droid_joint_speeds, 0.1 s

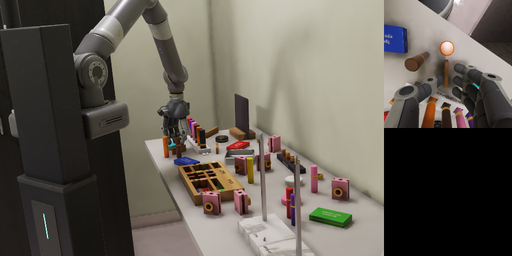R joints 0 47 7 105 -11 32 -78, 587 78 62, 1 7 -100, 22 97 7, 21, tips 0 -23 176, 30 21 178, 0 21 178, -30 21 178. Torso joints 824. Base. Camera -909 -1161 593, 77 59 -24, 59 -80 -8

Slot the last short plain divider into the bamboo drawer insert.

[-0.01, 0.02, 0.00, -0.03, 0.00, 0.01, 0.01, 0.86, 0.000, 0.000, 0.000, 0.000, 0.000, 0.000, 0.000, 0.000, 0.000, 0.000, 0.000, 0.000, -0.001, 0.000, 0.000, 0.00]
